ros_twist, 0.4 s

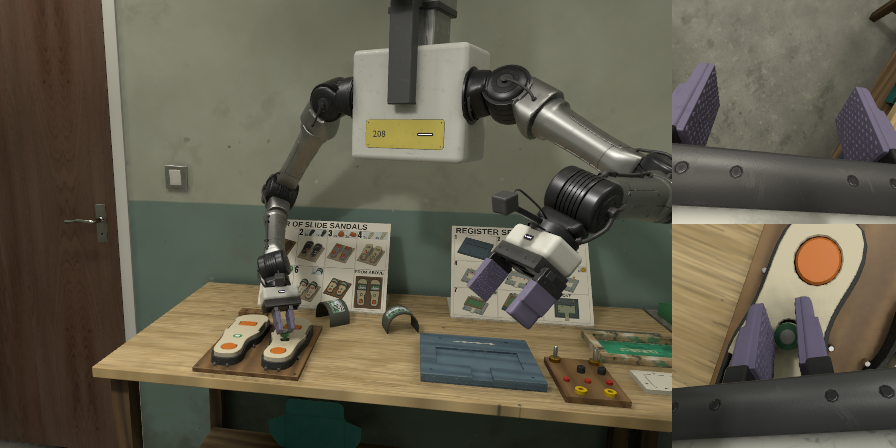R 277 -222 77, 37 51 -78, 81 -59 1, 20. L 565 375 354, 45 -45 -77, -71 -71 0, 94. Base. Camera 1224 532 576, -83 -53 -19, -54 84 1

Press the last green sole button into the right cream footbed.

right_twist: {linear: {x: 0.001, y: -0.001, z: -0.027}, angular: {x: 0.00, y: 0.00, z: 0.00}}
right_gripper: {position: 0.010}
left_twist: {linear: {x: 0.000, y: 0.000, z: 0.000}, angular: {x: 0.00, y: 0.00, z: 0.00}}
left_gripper: {position: 0.094}
cmd_vel: {linear: {x: 0.000, y: 0.000}, angular: {z: 0.000}}
